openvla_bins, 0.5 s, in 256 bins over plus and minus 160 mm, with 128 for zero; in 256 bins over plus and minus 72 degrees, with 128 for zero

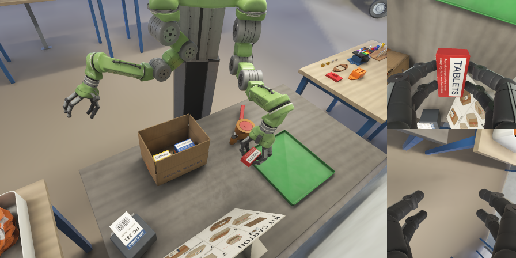R -518 -72 984, -48 82 32, -55 0 -83, 86, tips 19 -51 147, 18 51 147, -18 51 146, -18 -51 147. L 241 110 896, -20 74 65, 72 56 -42, 40, tips 18 28 146, 18 -27 146, -18 -28 146, -18 28 146. Base. Camera 910, 7 -68 -73

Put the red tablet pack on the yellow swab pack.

128 128 128 128 128 128 172 128 128 128 128 128 128 128 128 128 128 128 128 31 88 103 128 135 135 51 128 128 128 128 128 128 128 128 128 128 128 128 128 128 128
